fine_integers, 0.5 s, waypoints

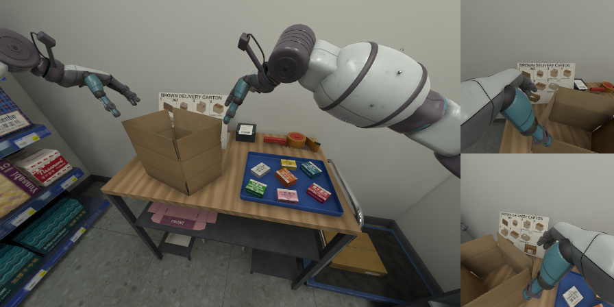R 735 -29 327, 6 56 -83, 99 -11 0, 111, tips 21 -8 153, 30 123 155, 6 124 154. L 801 350 329, -3 -56 -82, -100 5 1, 112, tips 21 8 153, 30 -124 155, 5 -124 155. Base. Camera 225 -5 535, 79 -4 -61, -6 -100 0
73508,-2887,32747,-19998,-17861,-6136,11080,2092,-756,15301,2988,12322,15477,566,12406,15450,80080,34952,32934,18295,-19106,5559,11178,2148,802,15306,2993,-12433,15470,547,-12400,15481,0,0,0

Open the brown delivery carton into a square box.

75089,-1473,30747,-18297,-20056,-4819,11900,2170,-2925,14378,2994,14376,14471,561,14505,14546,79247,38003,30934,20135,-18491,5365,11900,2365,2871,14258,2975,-13916,14664,541,-14492,14503,19,8,-1
